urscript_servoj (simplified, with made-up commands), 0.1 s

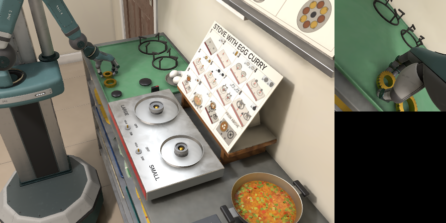R joints -98 20 140 -17 0, -16 413 22, 0 0 -100, -15 99 0, 40, tips 15 19 124, 21 74 125, 4 74 125. Torso joints 611. Base. Camera 1341 178 887, -72 29 -63, 37 93 0
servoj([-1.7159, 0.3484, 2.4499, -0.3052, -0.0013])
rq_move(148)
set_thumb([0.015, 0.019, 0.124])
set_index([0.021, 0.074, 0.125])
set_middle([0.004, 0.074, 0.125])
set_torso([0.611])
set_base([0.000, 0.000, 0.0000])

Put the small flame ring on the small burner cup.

rq_move(188)
set_thumb([0.016, 0.031, 0.122])
set_index([0.020, 0.065, 0.124])
set_middle([0.005, 0.068, 0.124])
set_base([0.000, 0.000, 0.0001])
